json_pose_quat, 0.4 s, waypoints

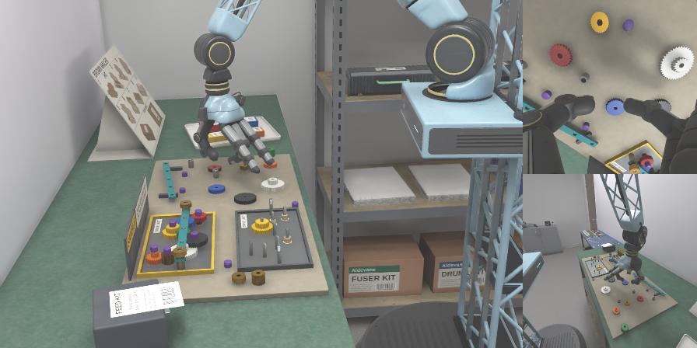R 630 14 74, -3 3 -100, -83 56 4, 38, tips 0 -32 158, 30 125 157, 0 29 160, -30 124 157. Base. Camera 407 1512 639, 8 -92 -37, -100 -7 -3
{"arm": {"position": [0.630, 0.014, 0.074], "rotation": [0.006, 0.469, -0.883, -0.018], "gripper": 0.038, "thumb": [0.000, -0.032, 0.158], "index": [0.030, 0.125, 0.157], "middle": [0.000, 0.029, 0.160], "ring": [-0.030, 0.124, 0.157]}, "base": [0.000, 0.000, 0.000]}

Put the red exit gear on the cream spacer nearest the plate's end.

{"arm": {"position": [0.668, -0.075, 0.051], "rotation": [0.007, 0.383, -0.924, -0.019]}}
